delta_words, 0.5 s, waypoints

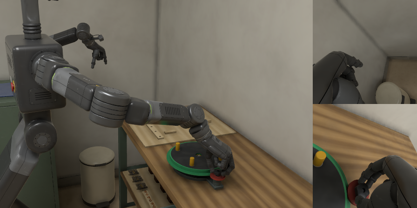R 226 600 977, 0 100 0, 97 0 -24, 20, tips 15 30 124, 24 65 125, 6 66 124, -10 40 62, -21 39 56. L -312 446 1827, 0 100 0, -49 0 -87, 72, tips 15 12 123, 16 -106 124, 6 -44 74, -10 -40 66, -21 -39 59. Base. Camera 668, 1 35 94, 100 -3 0

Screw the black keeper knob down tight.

R right 2 near 1 cw 56 close 15t504531487i498485495m500485494r500500496l500501496 L right 1 tipaway 0t500500501i499499500m500500500r500500500l500500500 B500500500
